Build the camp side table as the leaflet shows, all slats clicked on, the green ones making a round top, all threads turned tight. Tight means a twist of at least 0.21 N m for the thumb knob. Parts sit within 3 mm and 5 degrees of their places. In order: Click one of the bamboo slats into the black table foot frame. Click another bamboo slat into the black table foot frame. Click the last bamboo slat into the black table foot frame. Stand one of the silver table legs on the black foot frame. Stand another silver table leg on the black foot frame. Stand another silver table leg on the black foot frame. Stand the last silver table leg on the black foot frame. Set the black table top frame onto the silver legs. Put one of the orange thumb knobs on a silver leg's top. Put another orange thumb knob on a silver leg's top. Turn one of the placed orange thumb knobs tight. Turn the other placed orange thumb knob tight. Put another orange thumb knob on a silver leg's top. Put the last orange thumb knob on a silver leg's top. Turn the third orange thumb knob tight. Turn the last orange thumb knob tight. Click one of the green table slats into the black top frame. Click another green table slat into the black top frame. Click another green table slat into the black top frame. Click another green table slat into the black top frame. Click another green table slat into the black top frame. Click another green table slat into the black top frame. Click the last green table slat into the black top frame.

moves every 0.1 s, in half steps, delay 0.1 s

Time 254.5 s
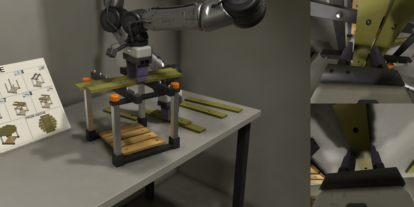C520 R516638586500600500570500571041e461542620 L486578525499600504447496585047e560517488

hold
hold
L500500500500500500476
hold
hold
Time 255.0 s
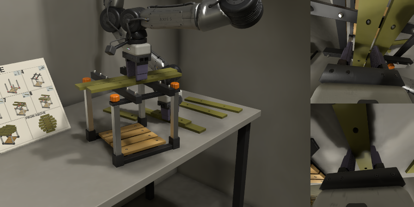C520 R516638586500600500570500571041e461542620 L486577525500600500447500585047e558517488

hold
hold
hold
L500502500
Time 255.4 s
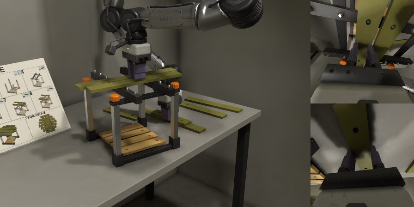C520 R516638586500600500570500571041e461542620 L486577525500600500447500585023e558517488

L500506500
L500510500
L500516500
L500520500
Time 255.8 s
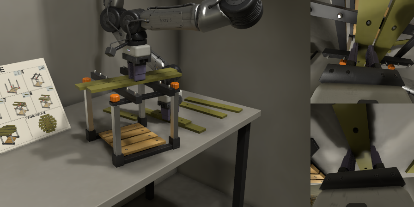C520 R516638586500600500570500571041e461542620 L486578525500600500447500585023e558517488

L500522500
L500526500
hold
hold
hold
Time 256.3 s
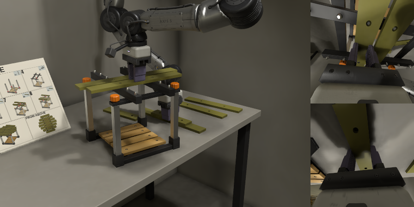C520 R516638586500600500570500571041e461542620 L486579525500600500447500585023e558518489

hold
R498500504
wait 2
R498486504 L500508500
R497472507 L500486500
R499468517 L500446500
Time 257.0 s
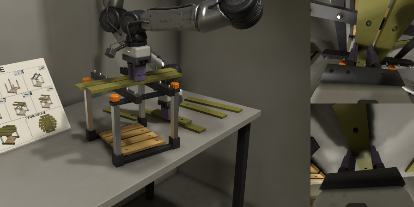C520 R516636586500600500570500571041e460542621 L486579525500600500447500585023e558518489

R504476533e480498520 L499408498
R511490562 L499408498
R513502587 L498426501
R516510599500498500500 L498450501
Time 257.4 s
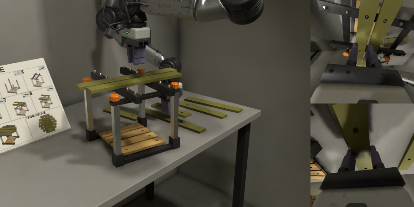C520 R517632595500600500570500571041e456542626 L486563524500600500447500585023e557514485

R514514588500498500500 L501470502
R508518557 L502486499
R504520528
R500514507
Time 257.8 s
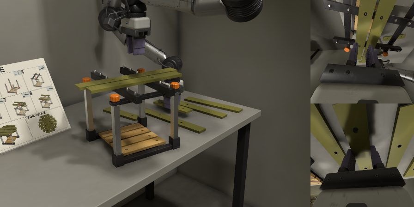C520 R519636610500600500570500572041e457542636 L486557525500600501447499585023e556512483

R501506502 L499500498
hold
hold
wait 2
R499500498
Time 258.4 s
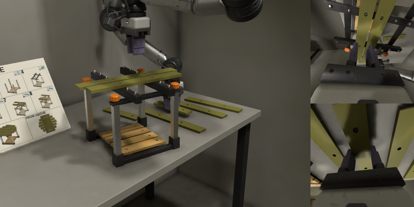C520 R520637611500600500570500572041e458542636 L486557525500600500447500585023e556512483

R502500496
R502500496
hold
hold
R498504501
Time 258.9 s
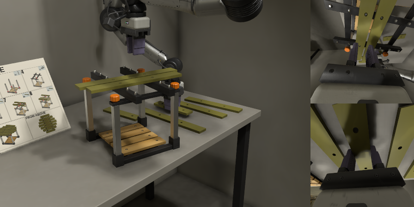C520 R520637610500600500570500572041e459542636 L486557525500600500447500585023e556512483

R498506501
R498512501500502500500
R498516501
R498514501
